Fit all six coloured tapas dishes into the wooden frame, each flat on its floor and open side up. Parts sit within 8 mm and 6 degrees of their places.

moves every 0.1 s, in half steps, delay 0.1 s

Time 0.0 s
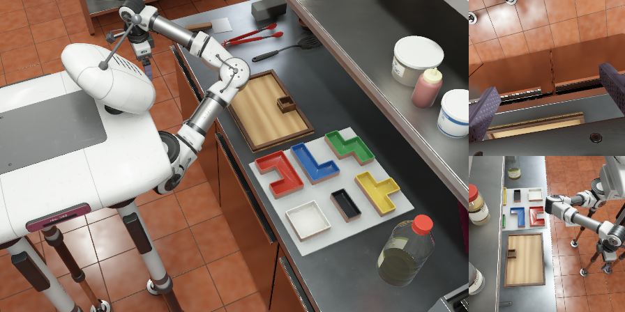C553 R420776552499600500461499592110e496750514

hold
B505499500
B518496500
B533492500
B542489500
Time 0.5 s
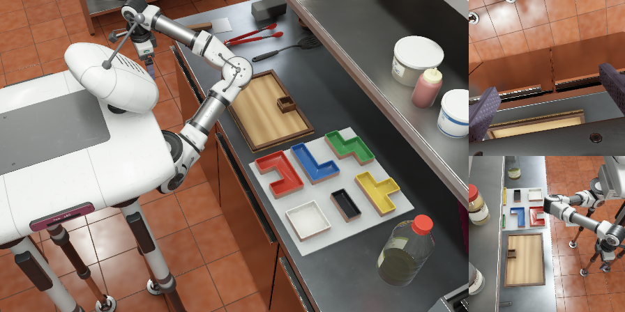C553 R427776553500600501461499592110e503750515

B541489500
B531492500
B515496500
hold
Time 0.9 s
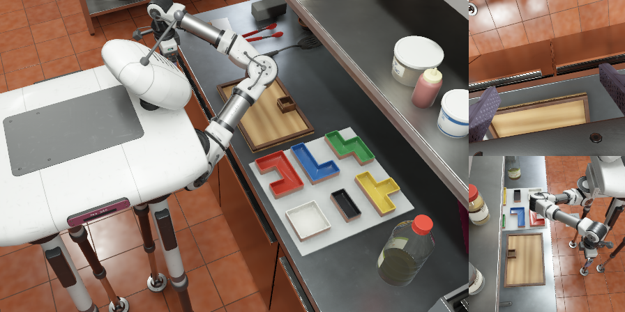C553 R442776555499600500461499592110e517750517

hold
hold
hold
hold
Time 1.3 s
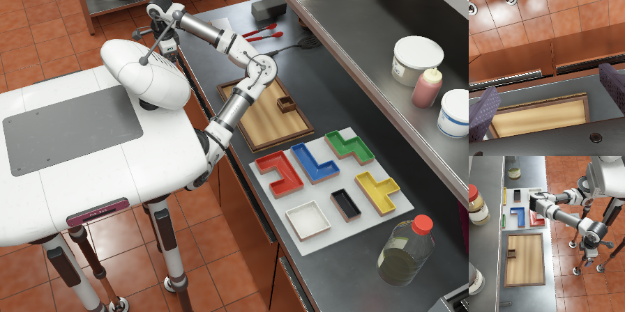C553 R441776555499600500461499592110e516750517

hold
R515506491500508500460
R534514482500518500460
R560522468500532500460
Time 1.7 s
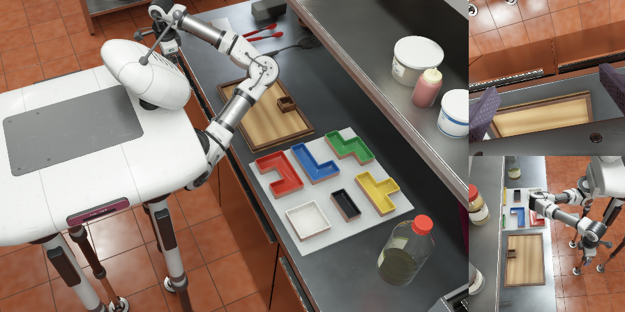C553 R444778553499600501467499594110e519750514

R579530456500544500500
R594536449500554500462
R601538445498556499500
R604540441497558501500
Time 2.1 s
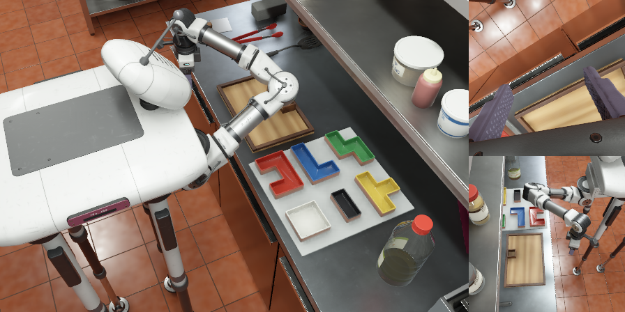C553 R463785543500600501504499600070e536753496

R602540440500558500500e559498364
R600538439500558500500e545492355
R601536437498558499500
R600536439498556499500
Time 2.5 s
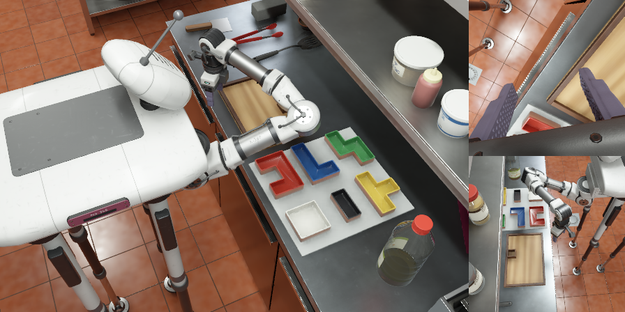C553 R482793531499600501541500591070e545754473

R600536439498556499500
R600534436500558500500
R598534435500558500500
R598534435498558499500e472492369
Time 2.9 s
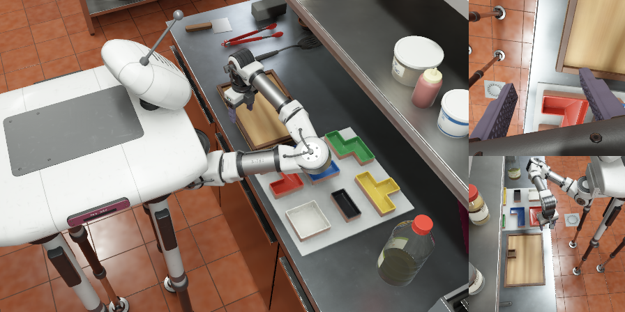C553 R504800518499600501576500565070e549760445

R598534435498558499500e462488376
R596532434498556499500e463506389
R596532434500556500500
R596532434500558500500
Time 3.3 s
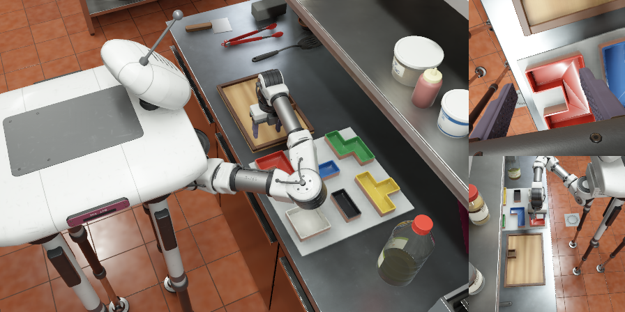C553 R525808503499600500596501528070e542761418

R595530433498558499500
R596528431498558499500
R596528431499558497500
R594526430499556497500
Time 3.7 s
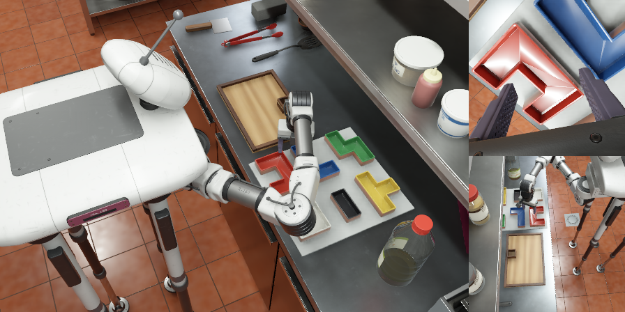C553 R546814488499600500599501484070e534765401

R594526430498556499500
R594524430500558500500
R592524429500558500500
R591522428499558497500
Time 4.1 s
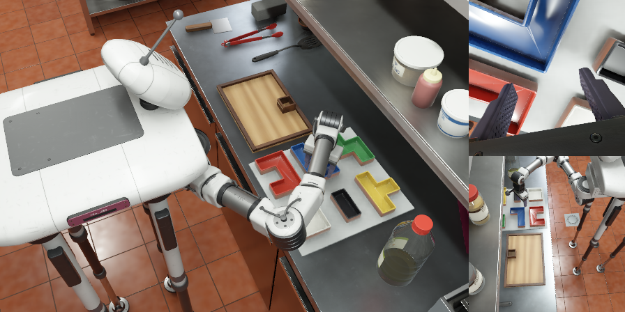C553 R566820473499600501583501444070e527768393

R590518430499556497500
R585516434498552499500
R573512440498546499500
R555508457498534499500e505508503
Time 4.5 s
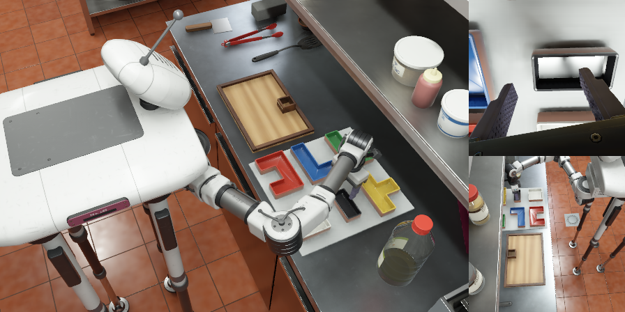C553 R585824457499600500554501416070e525769390

R535504473499522497500
R517502489501510498500
hold
R499498502
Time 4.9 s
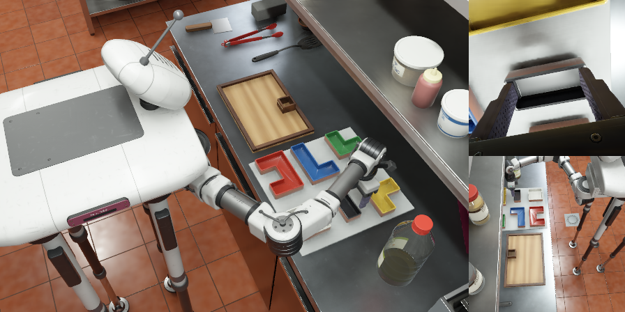C553 R591825452500600501541501409070e526771390

hold
hold
R500500500
R489510495
R467526488498504499500
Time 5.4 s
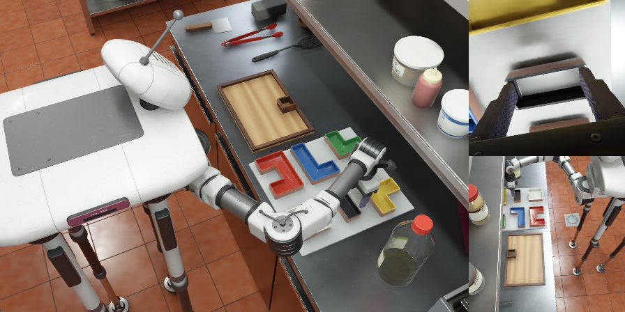C553 R591825452500600501541500409070e525771390

R463538487
R480542494500502500500
R496542499
R500534500
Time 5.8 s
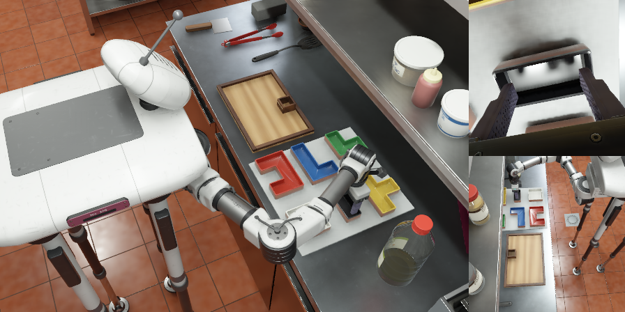C553 R586832450501600500540500408070e522773386

R500520500500500500520
R500510500
hold
R500502500
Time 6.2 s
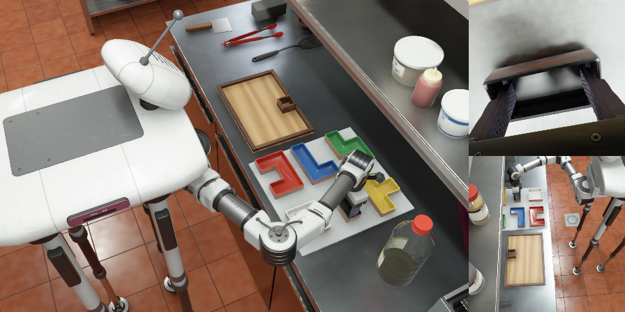C553 R586837450501600500539500408079e522776386

R500502500
hold
R500494500
R500480500
R500460500
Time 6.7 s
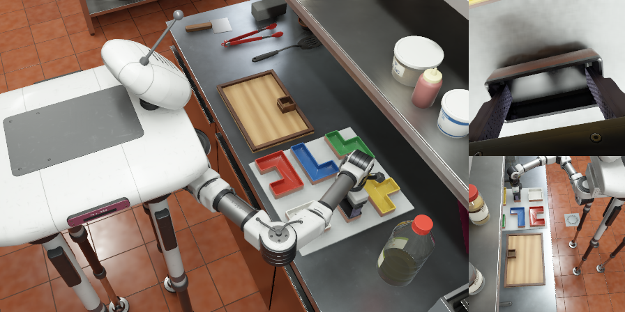C553 R586835450500600500539500408083e522775386

R500444500
R499442509
R491450525
R482462553
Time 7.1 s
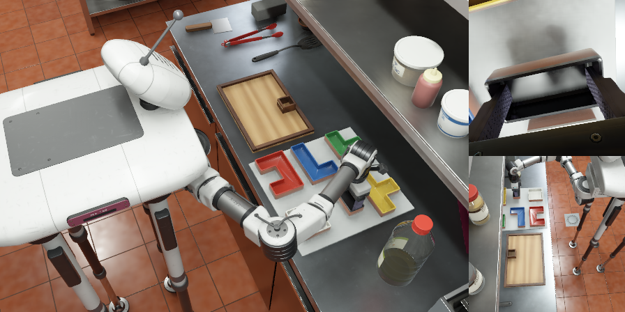C553 R585825452501600500539500408083e522770387

R473472581
R466482602
R461494613e546492554
R458498618500502500500e551496565
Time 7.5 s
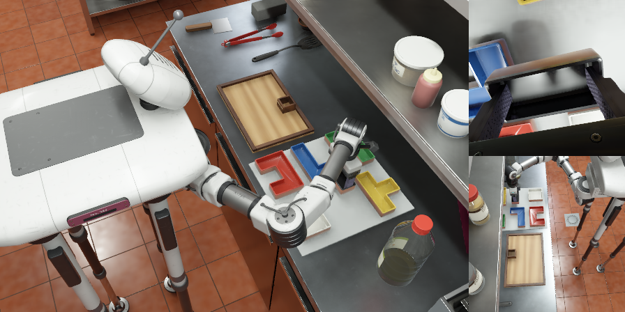C553 R579820470501600500539500408083e528766394

R457500620
R457500620
R458500618
R459500619
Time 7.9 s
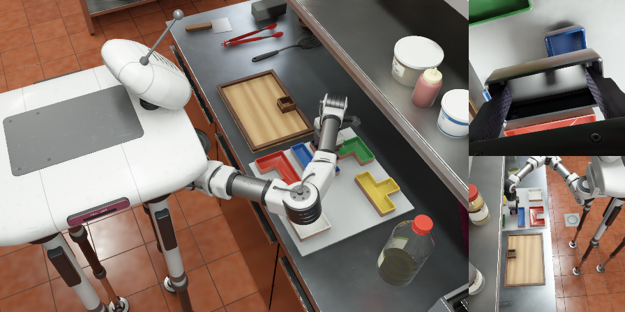C553 R570820496500600500539500408083e538764409

R458500621
R458500621500502500500
R459502619
R461510613
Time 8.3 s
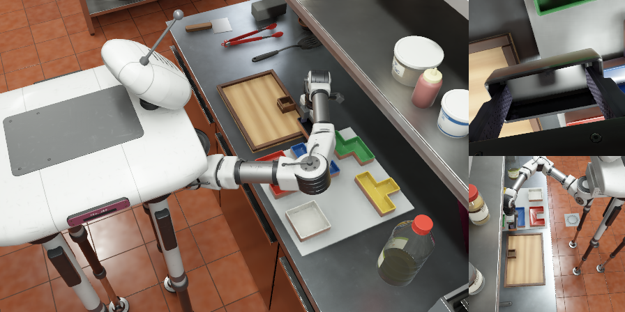C553 R561820522500600500538499407083e547762431

R462518604
R471522584
R480522559
R489516531
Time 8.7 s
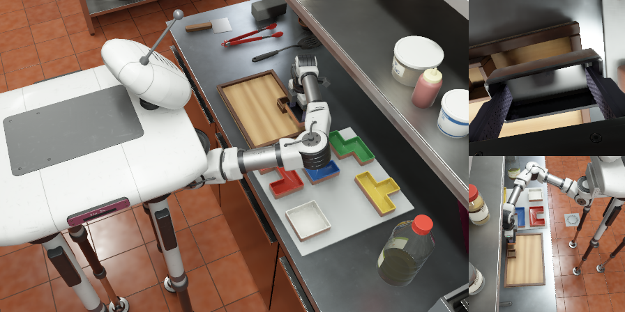C553 R554825544500600500538500407083e550764455

R495506511
hold
hold
hold
hold
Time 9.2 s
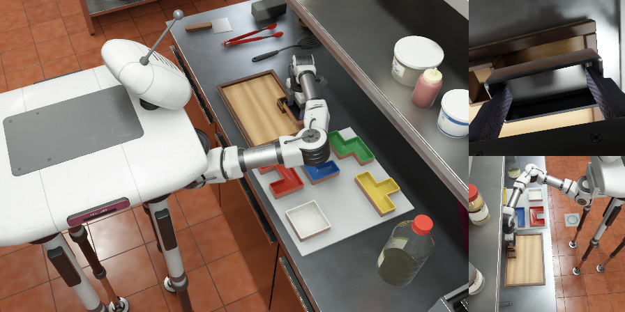C553 R553826546500600500538500407083e550764456

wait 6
R503506502500502500500
R506514502
R504520501
R502524501
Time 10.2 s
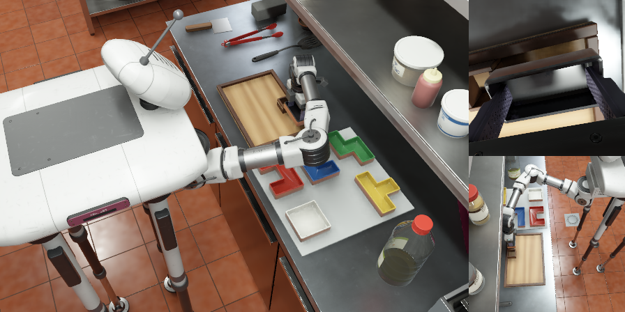C553 R554828546500600500537500407083e550765456

R497524501
R496524502
R498522503
R499518502
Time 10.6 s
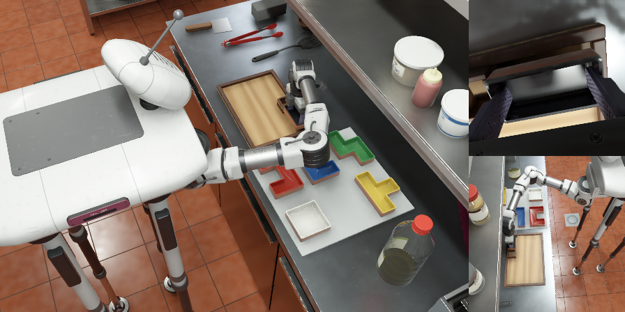C553 R553833546500600500537500407083e551767457

R501514498
R503512499
R503512499
R500510500
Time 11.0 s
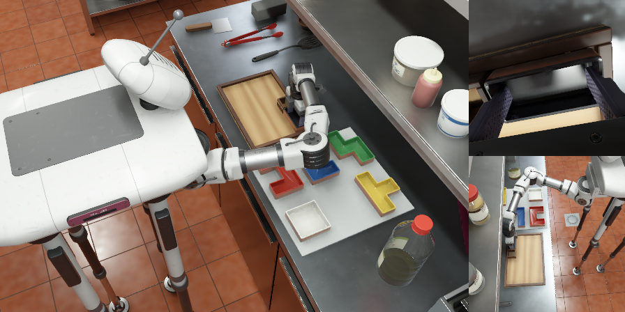C553 R554837546500600500537500407083e551769457

R500504500
hold
R500504500500500500500
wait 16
R500502500500500500490
R500502500500500500490
R500502500500500500490
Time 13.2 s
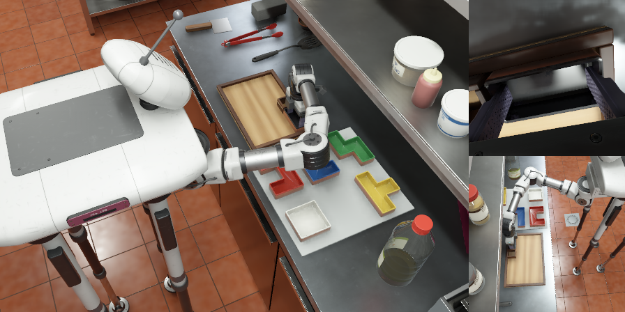C553 R554837546500600500537500407083e551770457

hold
R500502500500500500490
R500500500500500500496
R500492500
R500476500e499496497
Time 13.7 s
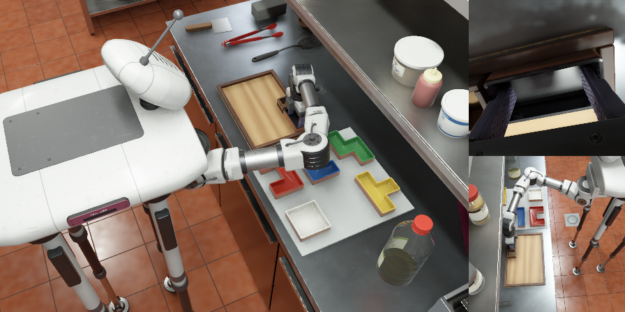C553 R554837546500600500537500407073e551770457

R502460501
R503448499
R507446493500504500500
R516454479500512500500
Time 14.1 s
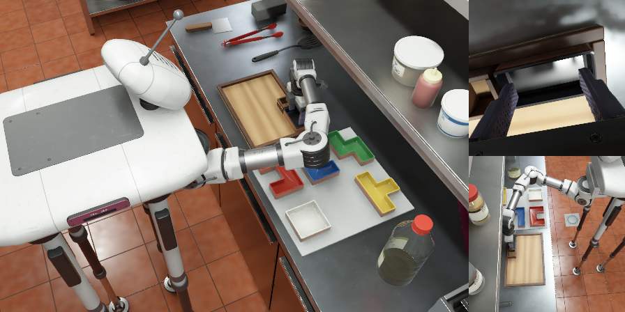C553 R554829546500600501537501407069e551767456

R532464459500522500500
R549474437500532500500
R562484421500542500500
R570494412500546500500
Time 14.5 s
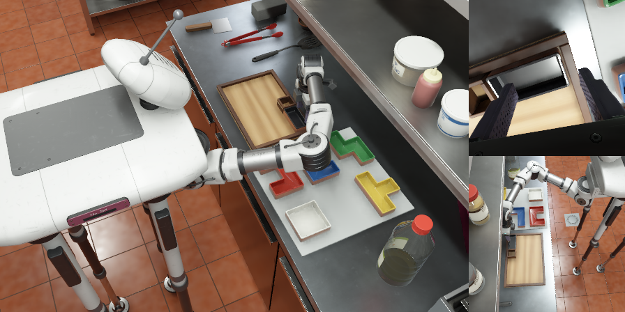C553 R561821538500600501522501402069e550762448

R575500408500548500500
R576500407498550499500
R575500405498550499500
R573500407500548500500
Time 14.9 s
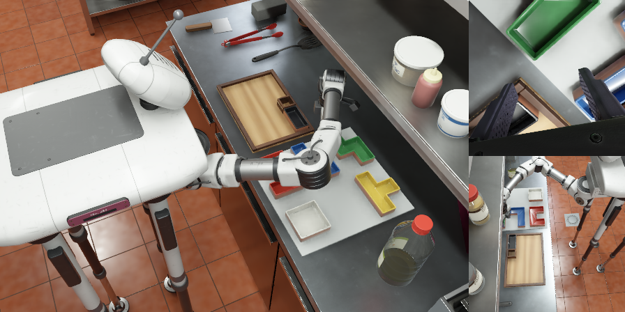C553 R578820516501600501482501402069e546760429

R573500407500548500500
R573500407498550499500
R573502407498550499500e488508463
R576502407500548500500
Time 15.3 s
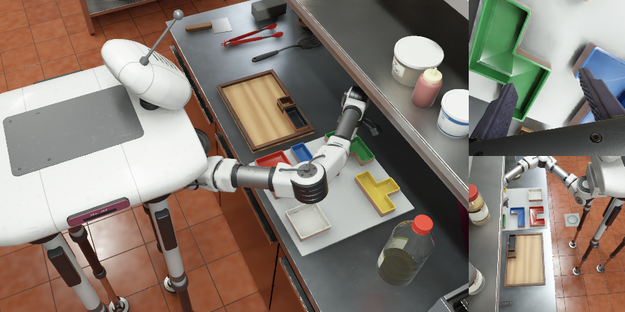C553 R592820498501600500451501413069e543760422

R576502407500548500500
R573502407498548499500
R570508412498546499500
R566514419500544500500
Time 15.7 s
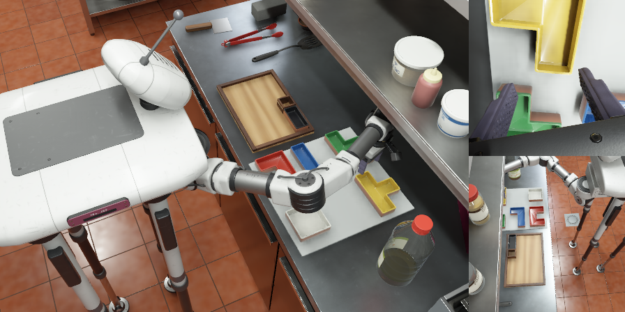C553 R610820475500600500420500440069e542763416

R553518434500536500500
R534516455498524499500
R520510477499512497500
R508504491
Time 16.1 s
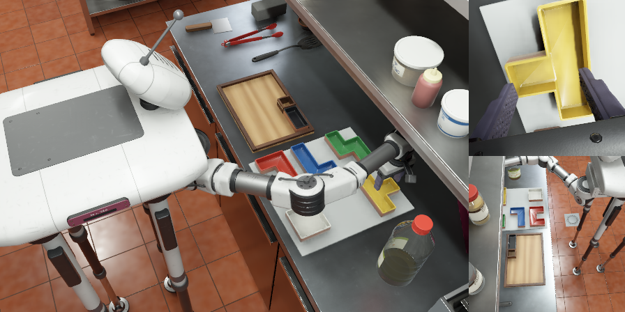C553 R619824463500600500409500459069e542765416

R502502497
hold
hold
R488518514499500502500
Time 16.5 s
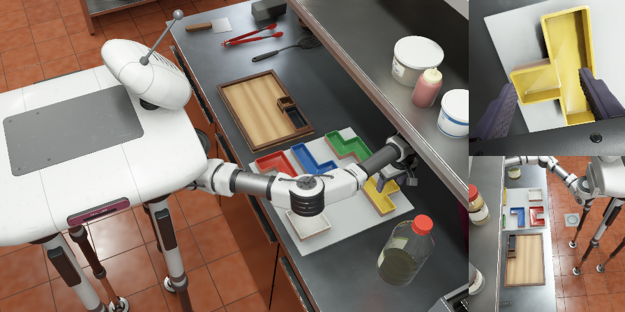C553 R621824461501600500408501460069e542766416

R480536523
R483546518
R494544506
R500536500
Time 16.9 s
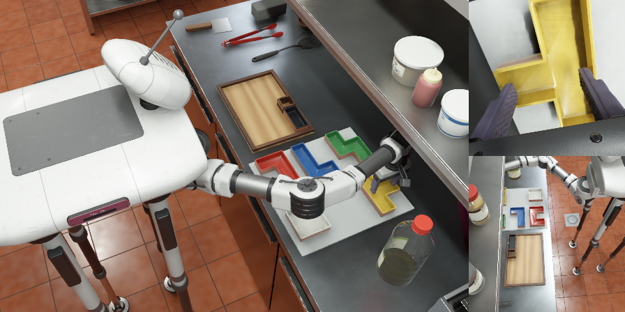C553 R618832465500600500408500460069e543768416

R502528501500500500520
R502516501
R500506500
hold
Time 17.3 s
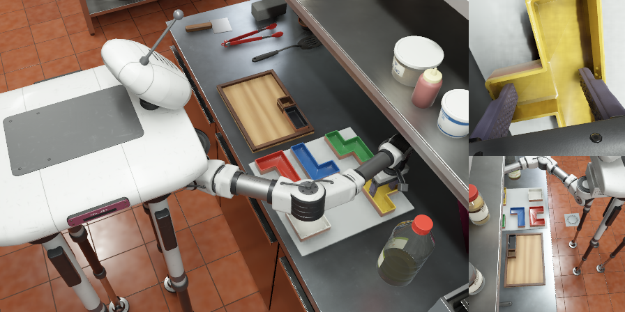C553 R618837465500600500408500460076e543771415

hold
hold
R500498500
R500486500
R500470500
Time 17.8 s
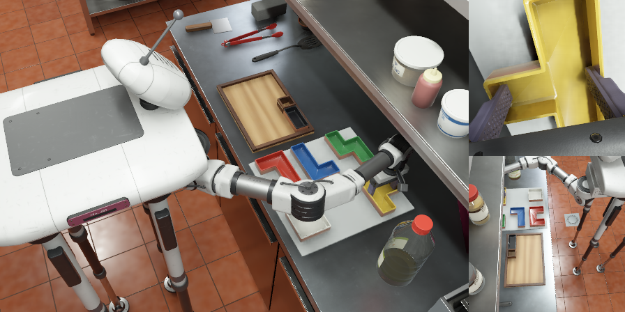C553 R618837465500600500408500460082e543770415

R500450500
R499442502500498500500
R487446513500488500500
R473454530500476500500
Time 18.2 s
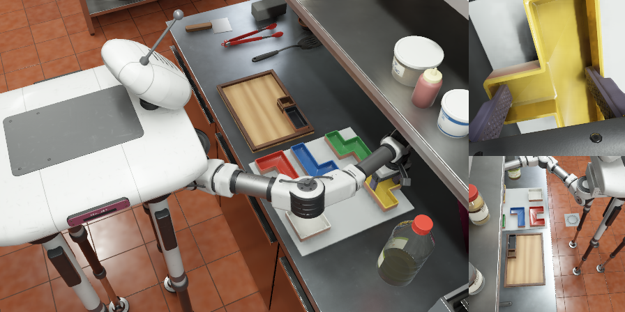C553 R618828465500600500408500460082e542766416

R451468552500456500500
R434476571502438501500
R422488585501428503500
R415494592500422500500
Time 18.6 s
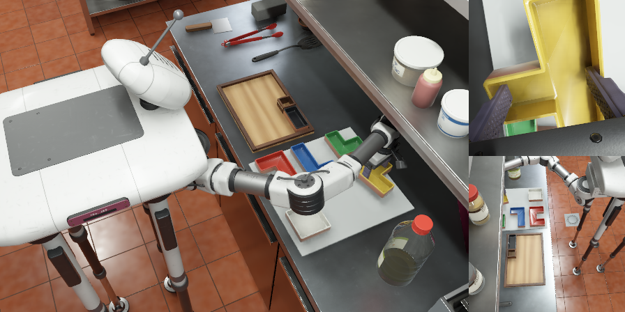C553 R606820478500600500430500429082e541761416

R413498596500420500500
R412498593500420500500
R412500593499420502500e517510535
R414500594501420503500
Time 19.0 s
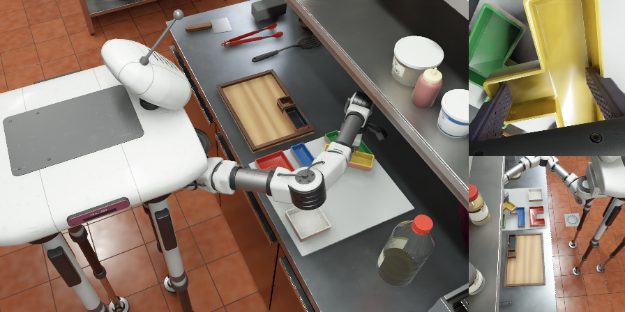C553 R590820496501600500475500403082e542761419

R414498594502420501500
R414498594502420501500
R413498596500422500500
R413500596500422500500
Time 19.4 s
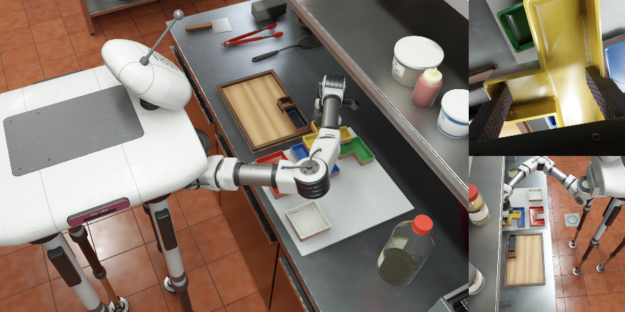C553 R571820516501600500535500406082e547763429

R412498593500420500500
R413498591499420502500
R414498594499420502500
R414500594502420501500
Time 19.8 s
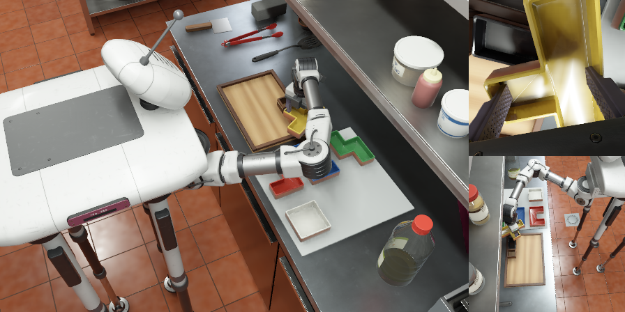C553 R550820539501600500586499449082e550764453

R414502594502420501500
R415506592502422501500
R419512586500428500500
R429520575500436500500
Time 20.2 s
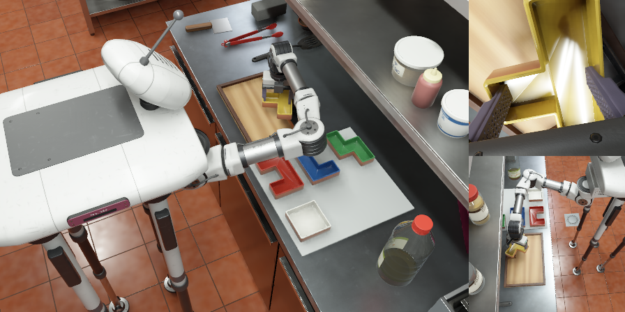C553 R533821557500600500600500499082e549766469

R449522555500452500500
R468518534502470501500
R485508516502486501500
hold
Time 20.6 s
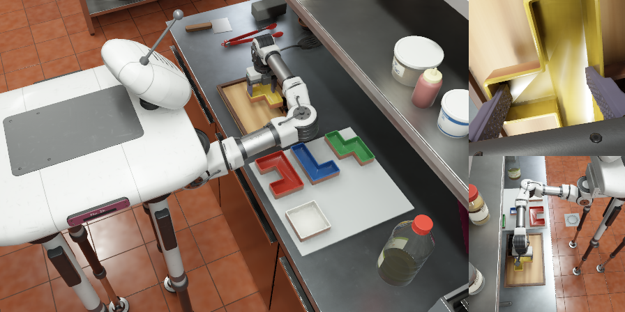C553 R521826570500600500593500537082e546770484

hold
hold
hold
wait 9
R501506498
